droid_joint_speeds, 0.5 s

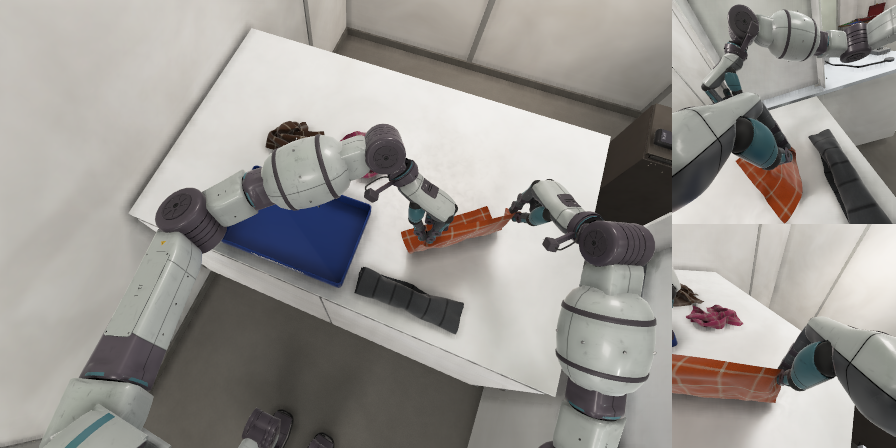R joints 86 43 -34 82 74 -71 -1, 893 -283 999, 2 26 -97, 90 42 13, 0, tips 20 50 154, 25 67 156, 8 55 79. L joints 103 22 -66 80 106 -70 -25, 748 -115 996, -26 -18 -95, -16 98 -15, 0, tips 21 -46 154, 25 -63 154, 9 -56 79. Torso joints 405. Base. Camera 404 -83 1847, 30 20 -93, 45 -89 -4

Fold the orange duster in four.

[-0.08, 0.06, -0.03, 0.05, -0.04, -0.03, 0.00, 1.00, 0.000, 0.000, 0.000, 0.000, 0.000, 0.000, 0.000, 0.000, 0.000, -0.06, -0.03, -0.07, 0.03, -0.02, 0.05, 0.04, 1.00, 0.000, 0.000, 0.000, 0.000, 0.000, 0.000, 0.000, 0.000, 0.000, 0.001, 0.000, 0.000, 0.000]
